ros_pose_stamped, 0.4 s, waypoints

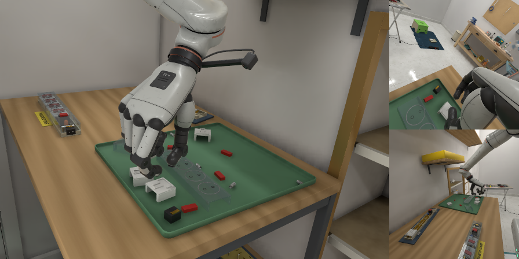R 455 -297 60, 1 0 -100, -91 -41 -1, 10, tips 24 44 155, 25 90 157, 9 62 106, -14 57 94, -31 56 84. Camera 207 -762 365, 51 77 -38, 85 -53 8
pose: {position: {x: 0.4545, y: -0.2965, z: 0.0602}, orientation: {x: -0.841, y: 0.542, z: -0.004, w: 0.002}}
gripper: {position: 0.0104}
thumb: {thumb_x: 0.0244, thumb_y: 0.0441, thumb_z: 0.1549}
index: {index_x: 0.0252, index_y: 0.0898, index_z: 0.1566}
middle: {middle_x: 0.0090, middle_y: 0.0618, middle_z: 0.1056}
ring: {ring_x: -0.0140, ring_y: 0.0569, ring_z: 0.0939}
little: {little_x: -0.0306, little_y: 0.0556, little_z: 0.0844}

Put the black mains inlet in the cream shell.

pose: {position: {x: 0.4361, y: -0.3476, z: 0.0444}, orientation: {x: -0.762, y: 0.647, z: 0.007, w: 0.005}}
gripper: {position: 0.0106}
thumb: {thumb_x: 0.0243, thumb_y: 0.0442, thumb_z: 0.1548}
index: {index_x: 0.0252, index_y: 0.0897, index_z: 0.1566}
middle: {middle_x: 0.0089, middle_y: 0.0621, middle_z: 0.1056}
ring: {ring_x: -0.0141, ring_y: 0.0570, ring_z: 0.0943}
little: {little_x: -0.0300, little_y: 0.0555, little_z: 0.0839}
